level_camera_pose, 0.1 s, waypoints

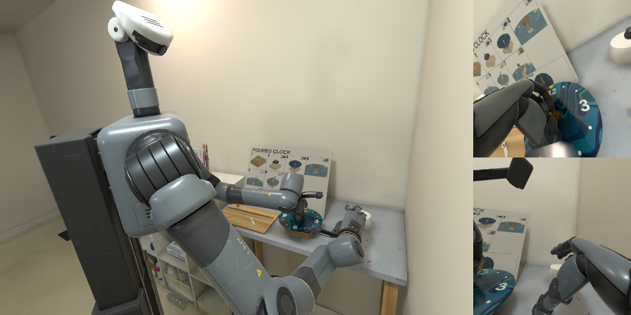R 329 515 720, 7 60 80, 72 -59 38, 96, tips 17 -13 122, 29 104 124, 6 107 125, -18 107 121. L 194 534 800, 1 100 -1, -25 -1 -97, 8, tips 18 -29 107, 25 -62 108, 6 -44 72, -13 -40 64. Base. Camera 592, -3 30 95, 99 11 0
R582629430507560580572441538096t500500500i500500500m500500500r500500500 L549634450501600499475499403008t500500500i500500500m500500500r500500500 B500500500

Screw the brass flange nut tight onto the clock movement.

R582629430506560580572442538096i500502500r500499500 L549634450501600499430500428000t500496499i500504499m500500497r500500497
